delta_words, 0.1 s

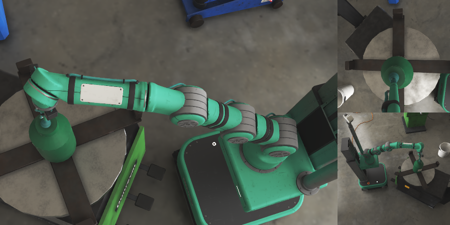R -269 1292 438, -17 99 2, 82 13 56, 40. Camera 2210, 9 93 35, 100 -10 0

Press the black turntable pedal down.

R right 1 up 11 tipaway 1
